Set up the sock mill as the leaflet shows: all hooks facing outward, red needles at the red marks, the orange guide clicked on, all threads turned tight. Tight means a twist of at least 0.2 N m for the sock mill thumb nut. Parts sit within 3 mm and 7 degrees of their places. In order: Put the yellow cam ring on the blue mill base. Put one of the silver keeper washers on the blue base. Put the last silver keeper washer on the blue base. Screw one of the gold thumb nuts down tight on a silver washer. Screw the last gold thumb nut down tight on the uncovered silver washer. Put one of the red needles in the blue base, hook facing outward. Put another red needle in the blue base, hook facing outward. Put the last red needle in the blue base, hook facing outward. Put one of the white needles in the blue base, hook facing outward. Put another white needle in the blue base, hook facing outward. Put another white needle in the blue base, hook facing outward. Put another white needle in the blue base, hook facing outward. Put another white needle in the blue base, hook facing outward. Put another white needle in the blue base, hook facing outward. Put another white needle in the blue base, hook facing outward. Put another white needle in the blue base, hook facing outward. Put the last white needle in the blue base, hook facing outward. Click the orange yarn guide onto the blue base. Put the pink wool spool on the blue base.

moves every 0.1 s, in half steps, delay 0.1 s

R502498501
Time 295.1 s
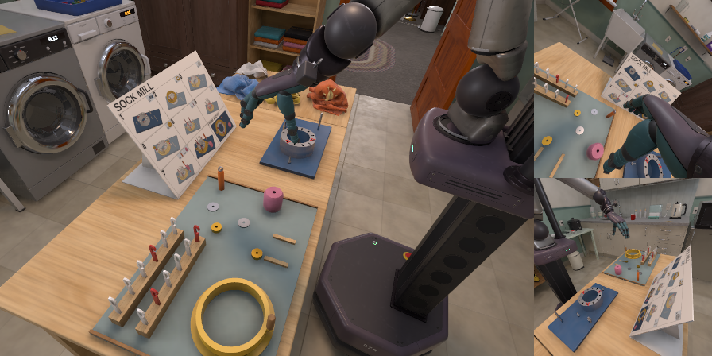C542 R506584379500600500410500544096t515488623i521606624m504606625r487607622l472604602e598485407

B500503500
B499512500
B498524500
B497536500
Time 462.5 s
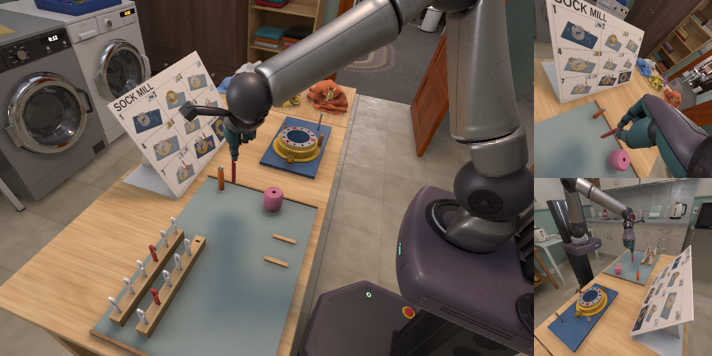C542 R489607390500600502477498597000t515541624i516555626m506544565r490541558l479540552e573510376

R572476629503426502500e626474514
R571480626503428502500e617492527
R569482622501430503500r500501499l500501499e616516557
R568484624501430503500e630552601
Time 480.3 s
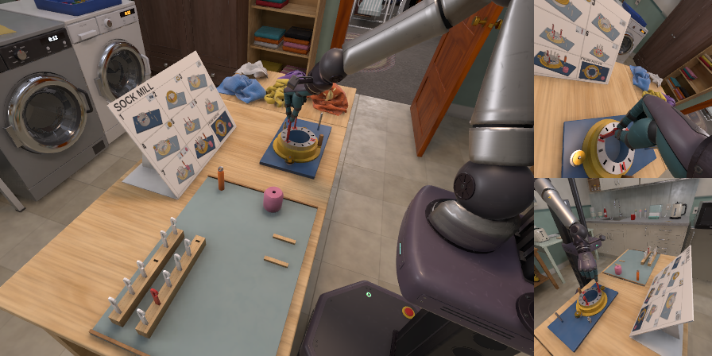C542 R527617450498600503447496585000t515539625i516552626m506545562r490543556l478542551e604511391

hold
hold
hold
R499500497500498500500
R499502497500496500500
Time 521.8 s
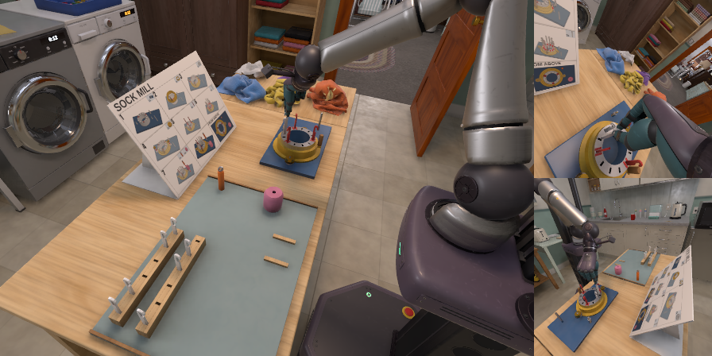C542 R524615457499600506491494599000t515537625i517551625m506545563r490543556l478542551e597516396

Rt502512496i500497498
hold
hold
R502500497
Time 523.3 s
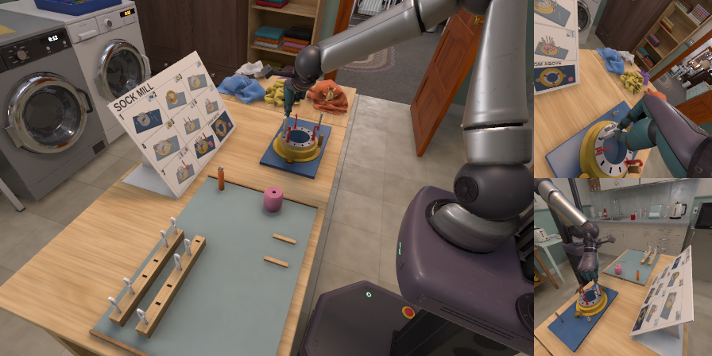C542 R524616456499600505492495600000t515537624i517551625m506545563r490543556l478542551e597516397

R501506503
hold
R501500498
hold
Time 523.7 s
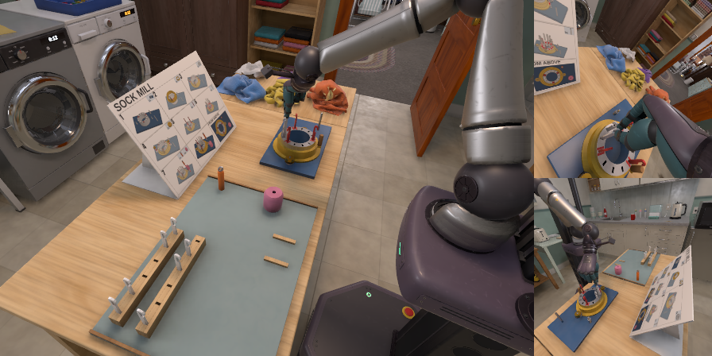C542 R524617457498600503493497600000t515537624i517551625m506545563r490543556l478542551e597517398

hold
R501500498500498500500
R501500498500494500500
R501502498
R501504498
R501506498500498500500
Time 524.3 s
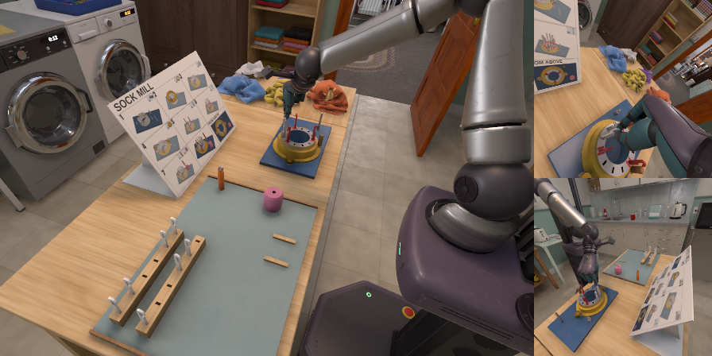C542 R524618457498600503491497599000t515537624i517551625m506545563r490543556l478542551e597517398

R501510498
R501512498
R501514498
R501512498
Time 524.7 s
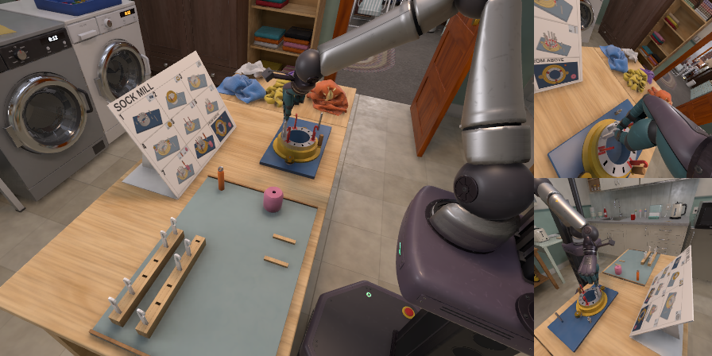C542 R524620457499600503490497599000t515537624i517551625m506545563r490543556l478542551e597518399

R501512498
R501512498
R503514499
R503514499
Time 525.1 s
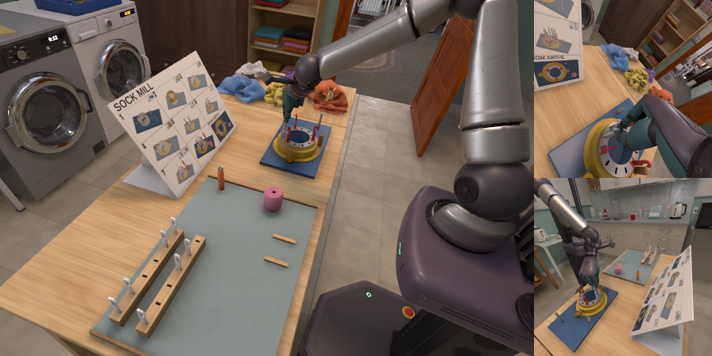C542 R524622457499600503490497599000t515537624i517551625m506545563r490543556l478542551e596519400

R501514498
R499512497
R501512498
R501508498
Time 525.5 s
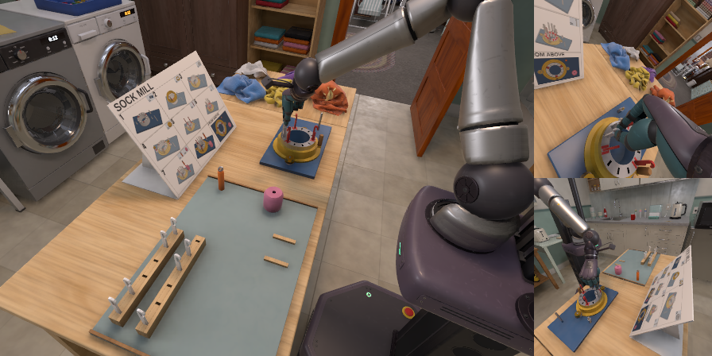C542 R524625457499600503490497599000t515537624i517551625m506545563r490543556l478542551e595520401

Re502506508
hold
hold
hold
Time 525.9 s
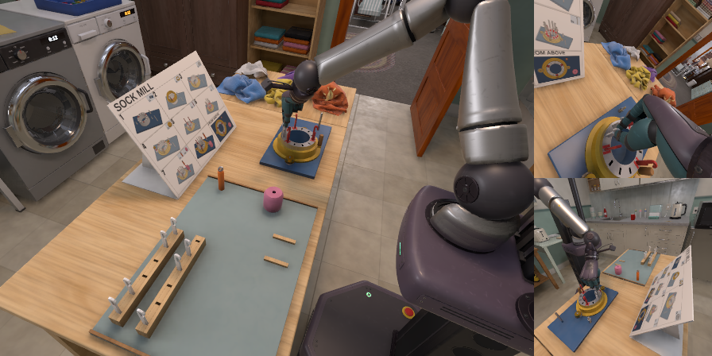C542 R524625457499600503490497599000t515537624i517551625m506545563r490543556l478542551e595520401

Rt502510497
R501496498t501504499i500499500
Rt500499500i500501500
R503492499t500497500i500503501
R503474499t500495500i499504501
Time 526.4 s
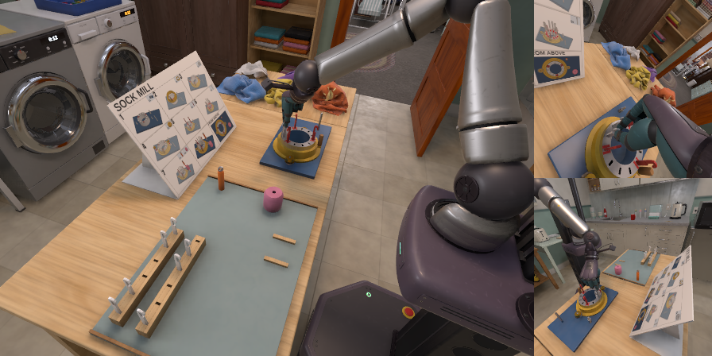C542 R524625457499600503490497599000t515536625i517552626m506545563r490543556l478542551e595520401

R499452497t500492499i498516501m500499504r500498504l500498503
R493436485502498501500t500494500i498513501m500499506l500499503
R482434466500496500500t500500499i499507500m500499505r500498507l501498506
R463440434500486500500t500503500i500499499m500498505r500500504l501500504e505472465
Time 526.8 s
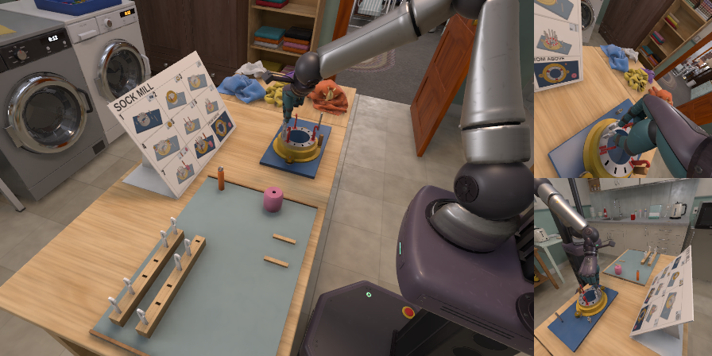C542 R523617456498600503489496599011t515529624i515564627m506544567r490541559l478541553e597516397

R446452402500476500500t500504500m500498504r500500504l500500503e500474464
R433466382500458500500i500497499m500499504l500500502e498476467
R429476374498444499500r500500502e499482473
R429484377498434499500m500501502r500500502e504488483
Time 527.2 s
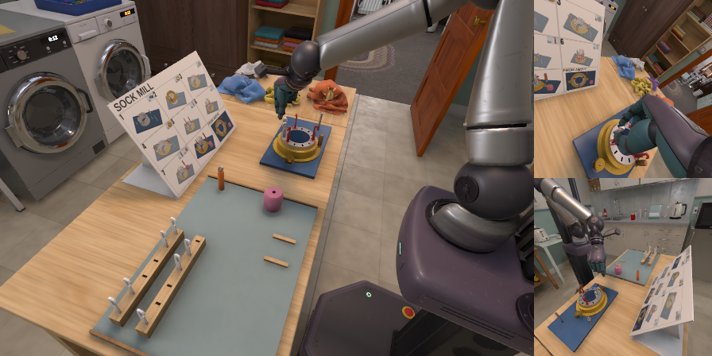C542 R513610439498600503473496596004t515533624i515562626m506542572r490541564l478540558e597511391

R431488381498426499500l500500501e508496496
R433492382500422500500r500499501e508504510
R433496382500420500500m500501501e504514522
R433498382499420502500r500499501l501499501e497526537
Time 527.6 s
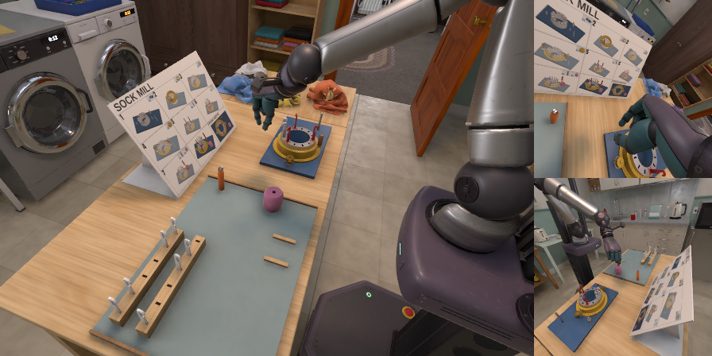C542 R501608419498600502434497575004t515533624i515561626m506543573r490541565l478540559e598512391

R432498383497422501500e491540549
R434500384497422501500e482552562
R434502384498420499500e469568571
R435504383500420500500e456580574
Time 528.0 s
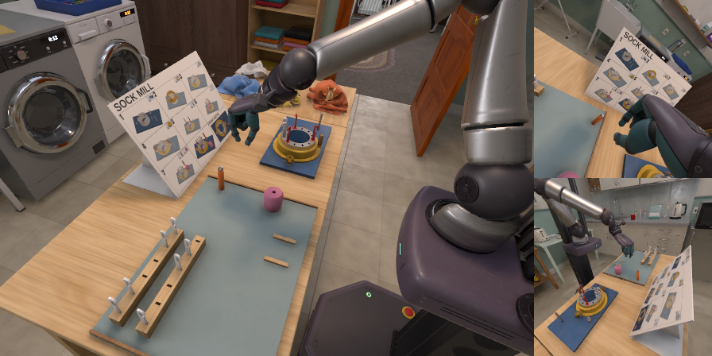C542 R489608398498600500407498537005t515533624i515561626m506544574r490540566l479539560e595520401

R433506382500420500500e441592571
R433506382500422500500e427602564
R434508384500422500500
R434510384500420500500
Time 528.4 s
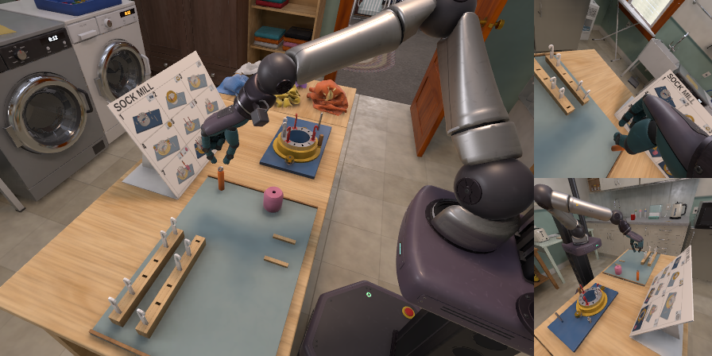C542 R476609378499600500401499490005t515533624i515561626m506544574r490540566l479539560e583536412

R435512383500420500500
R435514383500420500500e381612496
R435516383500420500500e374610475
R434520384500422500500e370604452
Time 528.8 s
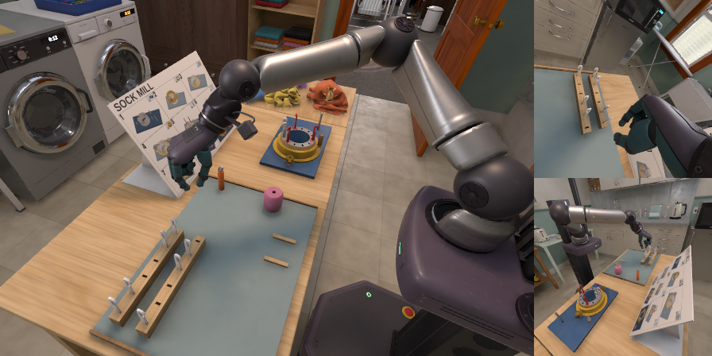C542 R464612358500600500416500445005t515533624i515561626m506544574r490540566l479539560e563555412

R433522382500424500500e368590427
R433526379500428500500e372574403
R432532376501436503500e378564385
R434542380501452503500e394558379
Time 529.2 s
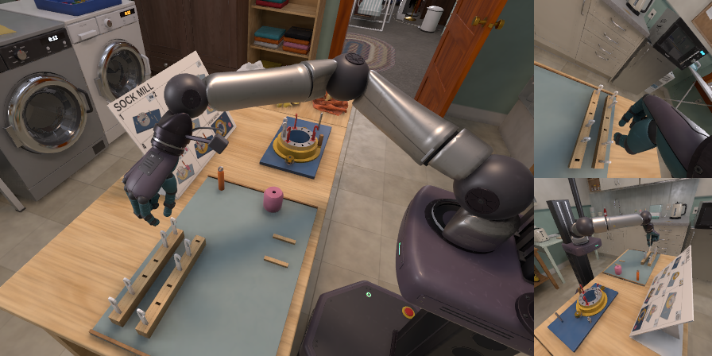C542 R452616338501600500449500414005t515533624i515561626m506544574r490540566l479539560e540569398

R441550392499466502500
R458556423500482500500
R477558455
R492554483501498503500
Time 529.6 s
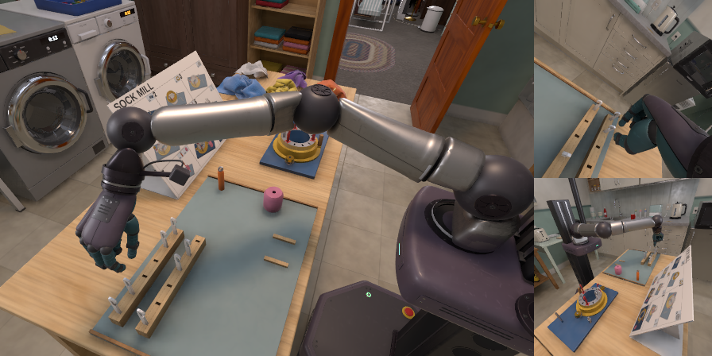C542 R442625321501600500467500406005t515533624i515561626m506544574r490540566l479539560e528576382

R498546496
R500530500
R502514501500500500500
hold
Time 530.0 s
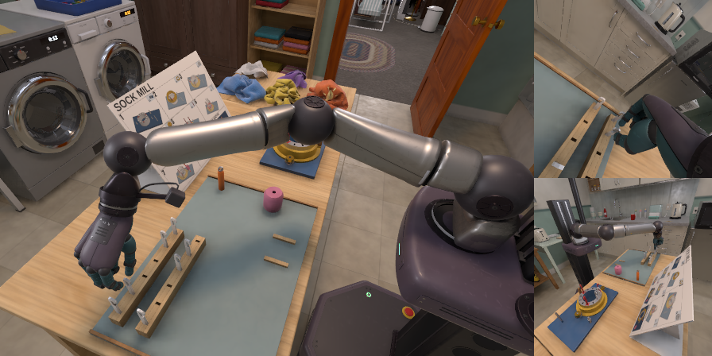C542 R441632319500600500467500406005t515533624i515561626m506544574r490540566l479539560e528579381

hold
hold
hold
hold
hold
R503496502
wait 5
Rt500505500i501494500
hold
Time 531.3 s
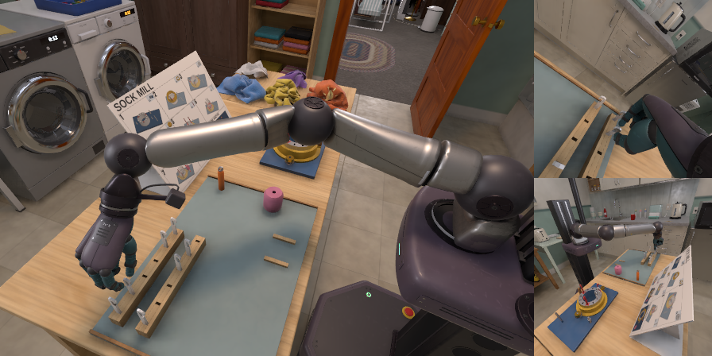C542 R441632320500600500467500406005t515533624i515561626m506544574r490540566l479539560e528579381

Ri501493500
Rt500504500i501493499
Rt500504500
Rt500501499i500497499
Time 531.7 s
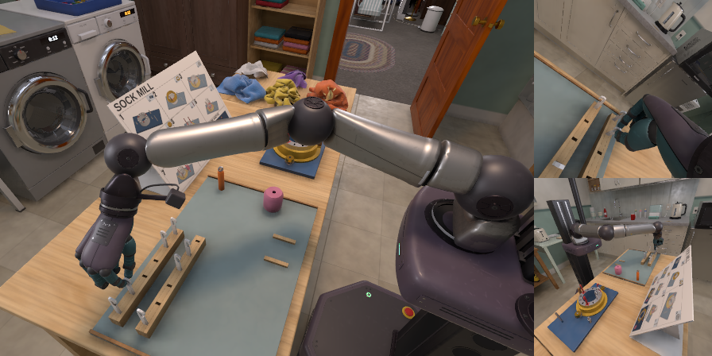C542 R441632320500600500467500406000t515537625i516554626m506544574r490540566l479539560e528579381

Rt501506498i501493498m500500499r500500498l500500499
Rt501509496i502490496m500500497r500500497l500500497
Rl501500497
Rt501510497i502490497m500500497r500500497
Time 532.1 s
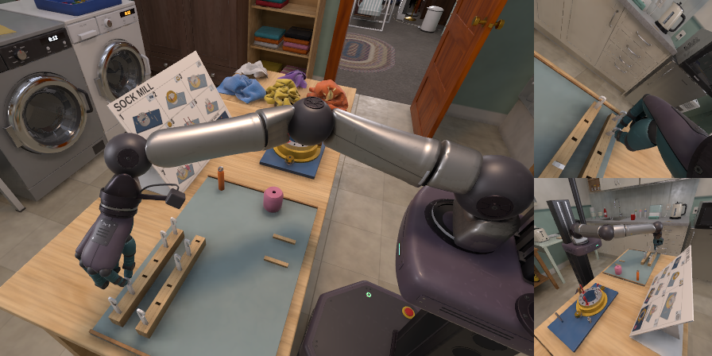C542 R441632320500600500467500406000t515538624i517552626m506544572r490540564l479539558e528579381

R503486499m500500497r500500497l501501497
R503464499m500500497
R507438507m500500497r500500497
R515414517500502500500m500500497r499500497l500500498e511464515
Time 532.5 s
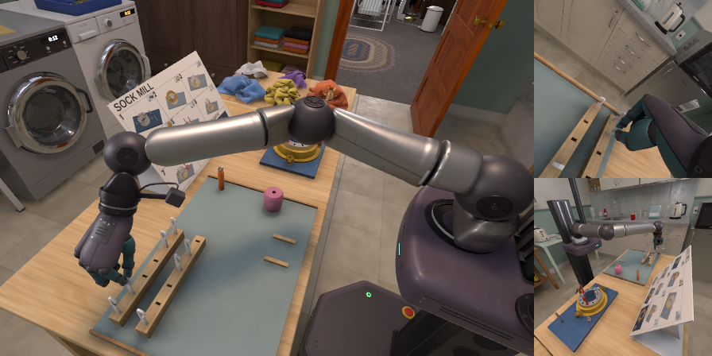C542 R441629319500600500467500406000t515538624i518552626m506544569r491540561l479540555e528577381

R531406543500506500500
R555406576499516502500m500500497r500501497l500500498
R574418604499526502500
R586432622497538501500e612444623
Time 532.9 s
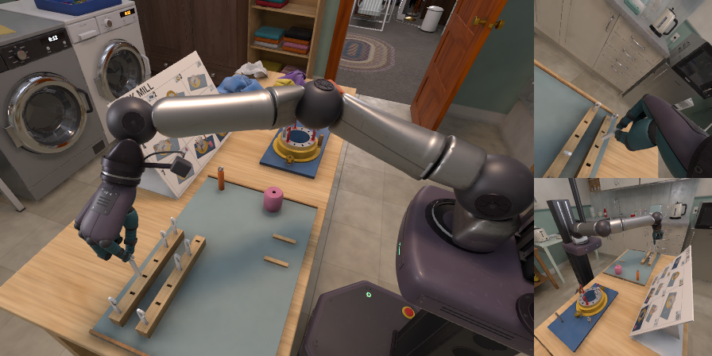C542 R445616326500600500464500407000t515538624i518552626m506544566r490540558l479540553e533570388

R591448625498546499500t502510497m500501498r499501499l500501499e627448616
R593458626498552499500e638448604
R593464626497556501500e646444588
R593470629497558501500i500492497r500502499l500501499e650444571
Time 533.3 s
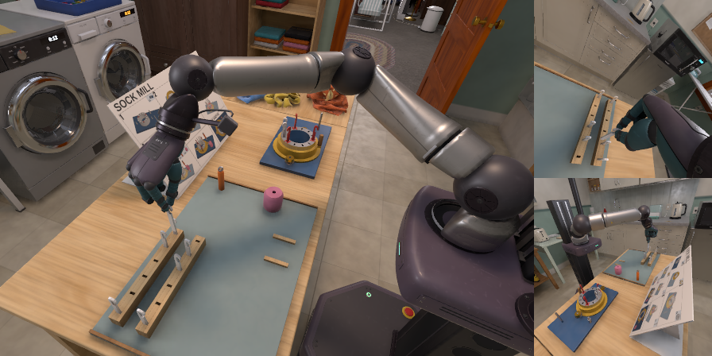C542 R462605350499600499438499422000t515538624i518552626m506545563r490541557l479541551e561558412

R593474629497558501500e654444554
R593478629499556502500e654444537
R593482629499556502500e652446522
R593484629500556500500e648450507
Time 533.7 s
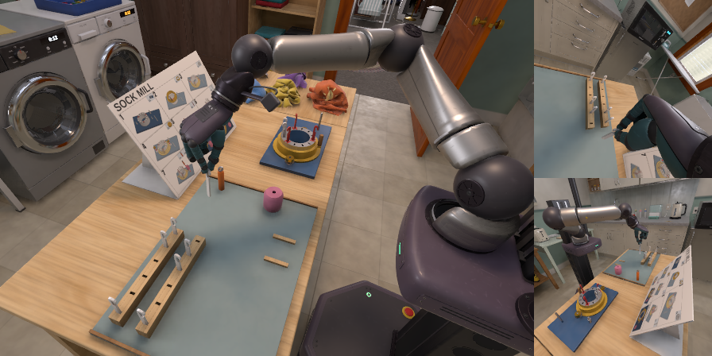C542 R478600372497600499415497448000t515537625i517551625m506545563r490543556l478542551e588548420

R593486629500558500500e642454495
R593490629500558500500
R593492629499558502500
R595496628499558502500e619460465
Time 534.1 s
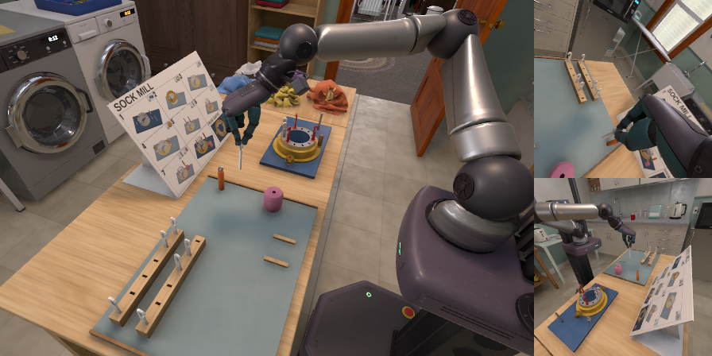C542 R495598394496600499402496480000t515537625i517551625m506545563r490543556l478542551e613540418

R593498626499556502500e608464460
R593502626502556501500e594466455
R593506629502554501500t503511496i501494498e582470454
R595510630502552501500e573480458
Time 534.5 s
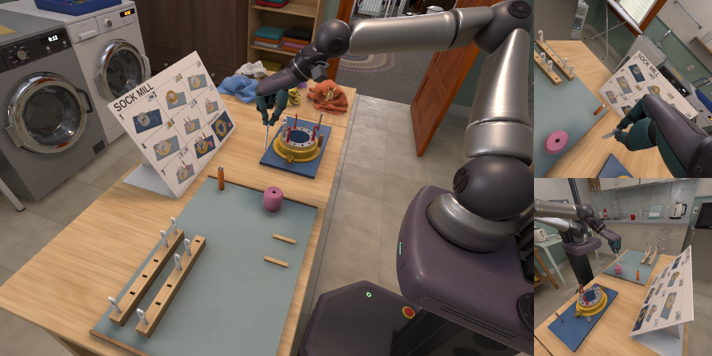C542 R511598417495600500401495514000t515537625i517551625m506545563r490543556l478542551e630534410

R595518630502544501500e565496469
R592528628502534501500e559516485
R576542608500522500500e546530500
R553556575500512500500e528534509
